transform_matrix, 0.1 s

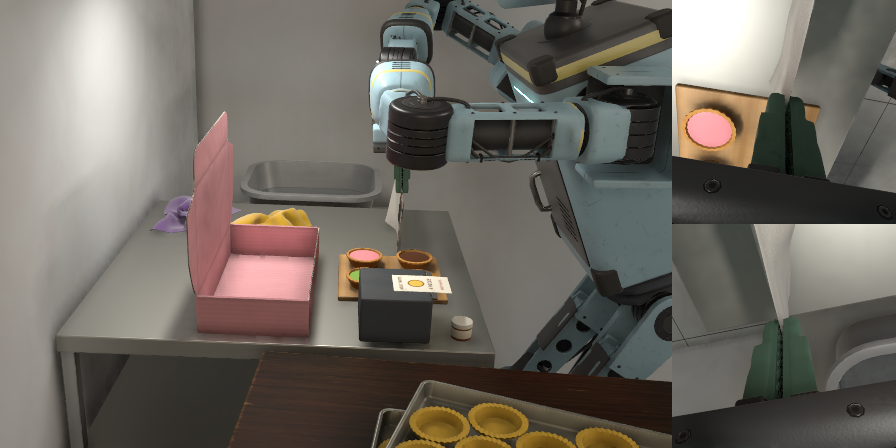R 375 -192 134, -4 0 -100, 100 -2 -4, 2. L 377 11 135, -5 1 -100, -100 2 5, 2. Base. Camera 501 1438 580, 0 -94 -35, -100 -1 3
right matrix: 0.019 0.999 -0.044 0.375 1.000 -0.019 -0.001 -0.192 -0.002 -0.044 -0.999 0.134; gripper: 0.002
left matrix: -0.024 -0.998 -0.054 0.377 -1.000 0.024 0.006 0.011 -0.005 0.054 -0.999 0.135; gripper: 0.002
base: 0.000 0.000 0.000

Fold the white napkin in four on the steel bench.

right matrix: 0.019 0.997 -0.080 0.384 1.000 -0.019 -0.001 -0.193 -0.002 -0.080 -0.997 0.124; gripper: 0.000
left matrix: -0.024 -0.996 -0.090 0.387 -1.000 0.024 0.006 0.011 -0.004 0.090 -0.996 0.125; gripper: 0.000
